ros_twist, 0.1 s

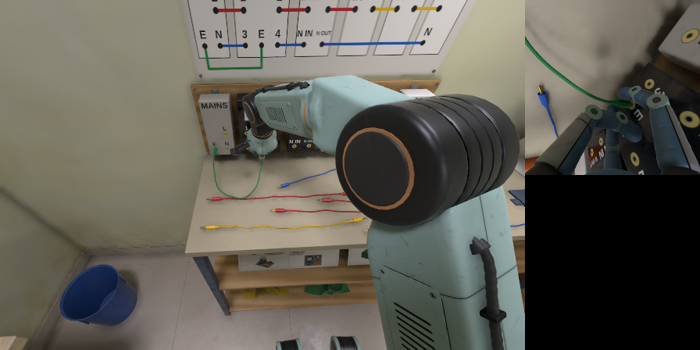R 621 178 73, 40 0 -92, 92 -2 40, 29, tips 0 28 101, 17 9 146, -17 10 146. Base. Camera 75 205 535, 70 -4 -72, -6 -100 0

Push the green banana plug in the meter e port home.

twist: {linear: {x: -0.015, y: -0.001, z: 0.013}, angular: {x: 0.00, y: 0.00, z: 0.00}}
gripper: {position: 0.028}
thumb: {thumb_x: 0.000, thumb_y: 0.000, thumb_z: 0.000}
index: {index_x: 0.000, index_y: 0.000, index_z: 0.000}
middle: {middle_x: 0.000, middle_y: 0.000, middle_z: 0.000}
cmd_vel: {linear: {x: 0.000, y: 0.000}, angular: {z: 0.00}}
